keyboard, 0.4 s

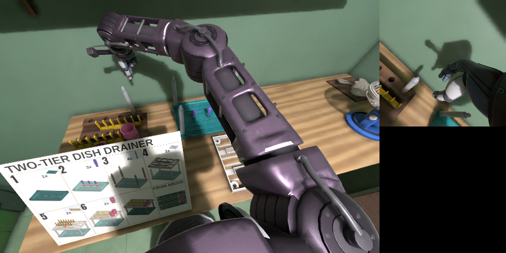R -242 306 509, 0 100 0, -33 0 94, 32, tips 12 17 105, 20 62 106, 5 62 106, -8 34 55, -18 33 50. Base. Camera 563, 0 78 62, 100 0 0

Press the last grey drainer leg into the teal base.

> a34 f25 s10 q1 x1
